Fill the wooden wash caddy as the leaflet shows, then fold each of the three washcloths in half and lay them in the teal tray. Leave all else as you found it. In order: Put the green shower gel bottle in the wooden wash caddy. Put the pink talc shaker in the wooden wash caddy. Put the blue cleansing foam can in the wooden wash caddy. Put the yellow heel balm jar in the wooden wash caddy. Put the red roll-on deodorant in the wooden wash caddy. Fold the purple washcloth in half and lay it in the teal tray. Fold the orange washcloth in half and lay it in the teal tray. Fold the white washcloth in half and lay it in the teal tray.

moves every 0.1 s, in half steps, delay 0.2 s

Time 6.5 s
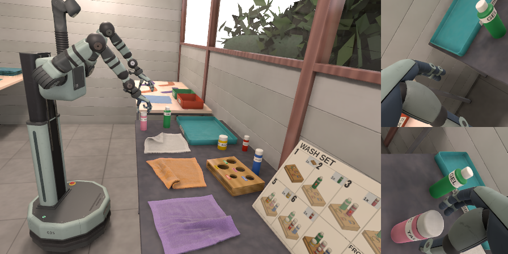C520 R433613613500600500586500551051t513506605i520570606m505570605r492534556e383513562 L424592682500600500400500501081t513511603i520411604m505411605r491466556e368496649

R498504498t500503500i500495500m500495500
Rt500504500i500495500m500495500
Rt500504500i500495500m500495500
Rt500504500i500494500m500495500
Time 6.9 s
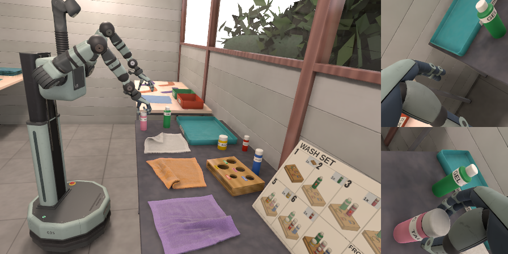C520 R433616613500600500586500551040t513510605i520564606m505563605r492534556e384515563 L424592682500600500400500501081t513511603i520411604m505411605r491466556e368496649

Rt500505500i500494500m500495500
Rt500505499i500498499m500498499r500500499
Rt501514498i499495499m500495498r500500498
Rt502522495i499491497m500492496r500500497
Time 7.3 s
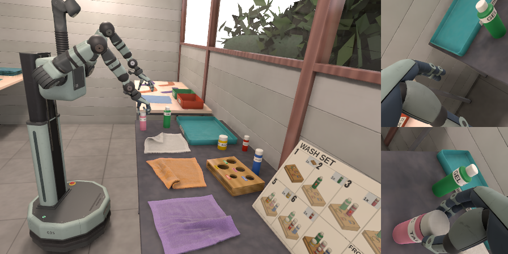C520 R433616613500600500586500551034t513512605i520559606m505558606r492534556e384515563 L424592682500600500400500501081t513511603i520411604m505411605r491466556e368496649

Rt502522495i499490497m500491496
Rt501523494i499487496m500489496r500500498
Ri499487497r500500498
Rr500500498
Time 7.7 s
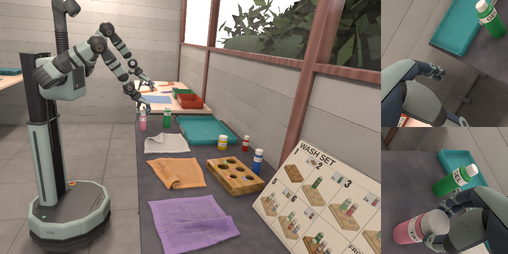C520 R433616613500600500586500551032t513514604i520559605m505558605r492534553e384515563 L424592682500600500400500501081t513511603i520411604m505411605r491466556e368496649

R498496498r500500498 L502502498t500498501i500504501m500502500
R497480494 L518506488500504500500t500495501i500508501m500505500
R497462484t502522495r500500498 L540512476500506500500t500492501i500510501m500508500
R494452460500504500500 L564516459500510500500t500490501i500510500m500510500
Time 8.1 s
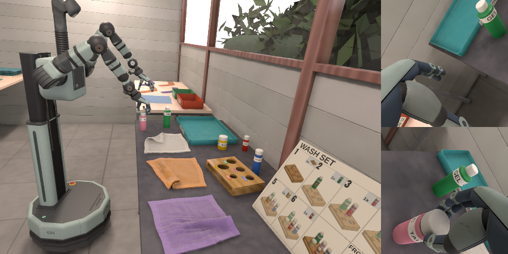C520 R433616613500600500586500551031t512515604i521559605m505558605r492534551e384515562 L424592681500600500400500501081t513510603i520412605m505411605r491466556e368496649

R492446436500506500500 L579520444500512500500t500490500i500510500m500511500
R489444423500508500500t503523495r500501498 L581520434500512500500t500490500i500504500m500511500
R487444419502508500500 L576518427500510498500t500496500i500504500m500505500
R485446419500508500500 L569514422500508498500t500496500m500504500
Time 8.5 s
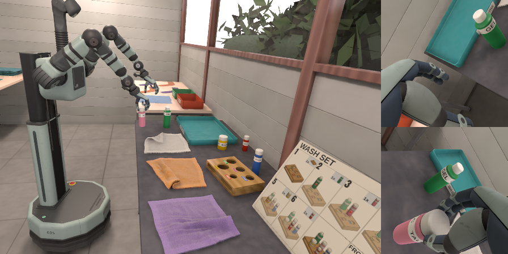C520 R432606605500600500587500549031t512514604i521559605m505558605r492534549e379507555 L437595674500600500400500508062t513499605i520426605m505422605r491466556e374501646

R487448421500508500500 L564514417500508500500t500495500r500500499e519524482
R488452429500506500500r500501499 L561514413500508500500t501481498i500508499m500509498r500500498e516518499
R490460439500506500500 L559510413500508498500t500499500i500501500m500501500r500501500e518520497
R493470454 L554510419500506498500r500500501e519524494
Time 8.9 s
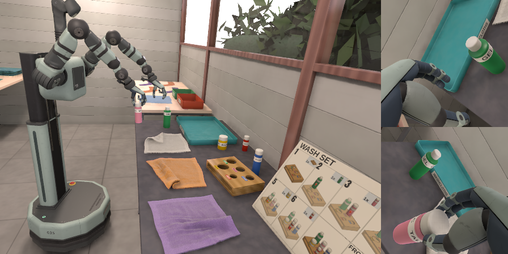C520 R430592585500600501590500543031t513514605i521559605m505558605r492535547e366497537 L455599654499600500401499516048t513491605i520430605m505430605r491466555e381508641

R494480469498504500500 L549510424500506498500r500500501e521528492
R495492485498502500500 L536508444500504500500
L522506465m500499500
L509502484500502498500
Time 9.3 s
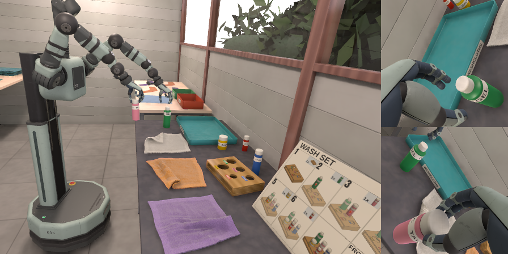C520 R429587576500600500592500540031t513514605i521559605m505558605r491536546e361494532 L467601637500600500402500521047t513490605i520431605m505431605r491466556e385514639

hold
L498500500
R498500500
L498502502t500498500i500501500m500502500
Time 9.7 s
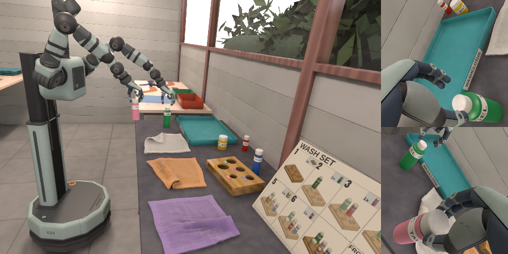C520 R428586576500600500592500540031t513514605i521559605m505558605r491536546e361494532 L469601634500600500402500522048t513491605i520431605m505430605r491466556e386515639

L500506508t500495500i500505500m500505500
L503512516m500505500
L502520512t500496500i500505500m500505500
Rt503523494i497487497 L499526506t500496500i500505500m500505500
L498530500t500496500i500505500m500505500
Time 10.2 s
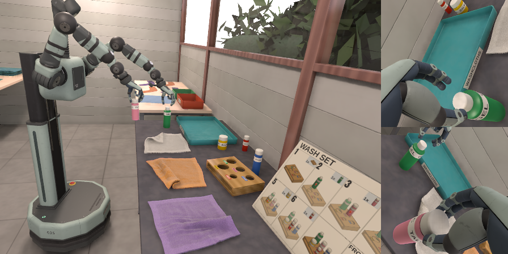C520 R429586576500600500592500540031t513514605i521559605m505558605r491536546e361494532 L470602635500600500402500522041t513488605i520434606m505434605r491466556e386516640

L498530498t500496500i500506500m500505500
L498522498t500495500i500506500m500505500
L498512500t500495500i500506500m500505500
L498506500t500498500i500506500m500505500
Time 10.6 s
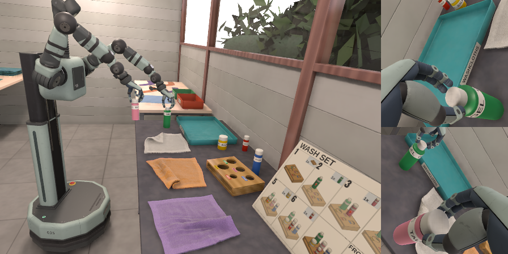C520 R429586576500600500592500540032t514514605i519559606m505558605r491536546e361494532 L470609636500600500402500522029t513483605i520441606m505441605r491466556e389520640

L498504500t500501500i500501500m500505500
Lm500505500
Lt500493499i500505499m500501499
L496500501t501484497i499509498m500503498r500500498
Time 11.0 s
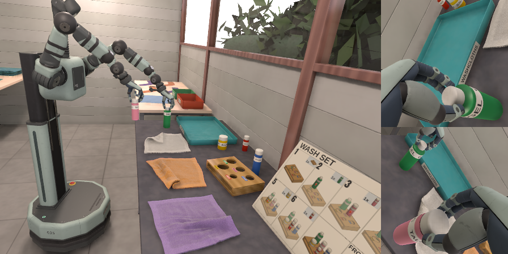C520 R428586576500600500592500540032t514514605i519559606m505558605r491536546e361494532 L470609636500600500402501522024t513482605i520445606m505446606r491466556e389520640

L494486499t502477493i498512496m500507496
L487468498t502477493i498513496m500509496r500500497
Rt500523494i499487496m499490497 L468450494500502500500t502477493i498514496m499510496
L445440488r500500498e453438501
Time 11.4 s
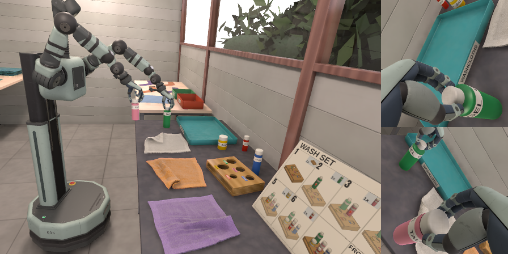C520 R429586576500600500592500540032t514514605i519559606m505558605r491536546e361494532 L469609636500600500402500522021t513480605i520446606m505446605r491466554e389519640

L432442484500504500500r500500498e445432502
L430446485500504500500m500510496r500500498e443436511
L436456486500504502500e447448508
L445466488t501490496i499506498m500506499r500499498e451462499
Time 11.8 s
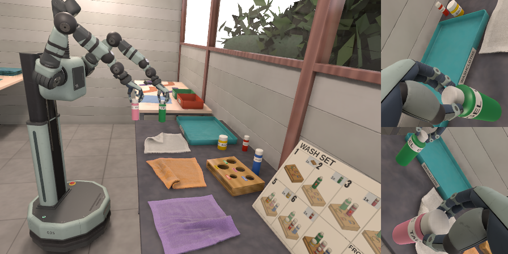C520 R428586576500600500592500540031t513514604i520559605m504558605r491536546e361494532 L458596633500600500403500524010t513473603i520451605m504450604r491466551e376504640

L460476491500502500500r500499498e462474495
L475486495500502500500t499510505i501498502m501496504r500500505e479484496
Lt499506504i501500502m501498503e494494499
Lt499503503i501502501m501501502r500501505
